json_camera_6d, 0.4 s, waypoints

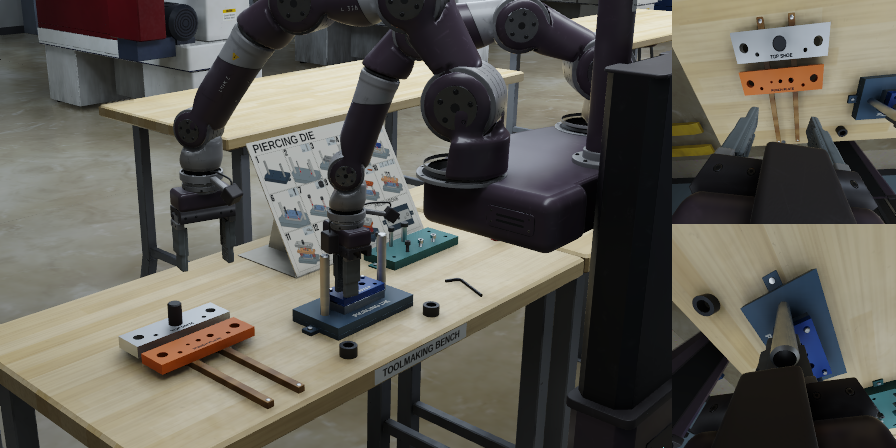R 20 117 1678, 1 94 33, -51 -28 81, 20. L -217 57 1509, 0 94 33, 87 -16 47, 70. Base. Camera 736, 0 -94 -33
{"right": {"position": [0.020, 0.117, 1.678], "rotation": [-0.861, 0.172, -0.478, -0.508, -0.281, 0.814], "gripper": 0.020}, "left": {"position": [-0.217, 0.057, 1.509], "rotation": [-0.496, -0.286, 0.820, 0.868, -0.160, 0.470], "gripper": 0.070}, "base": [0.000, 0.000, 0.000]}

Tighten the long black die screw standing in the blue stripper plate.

{"right": {"position": [0.020, 0.118, 1.679], "rotation": [-0.114, 0.330, -0.937, -0.993, -0.030, 0.110], "gripper": 0.020}, "left": {"position": [-0.217, 0.057, 1.509], "rotation": [-0.496, -0.286, 0.820, 0.868, -0.160, 0.470], "gripper": 0.070}, "base": [0.000, 0.000, 0.000]}
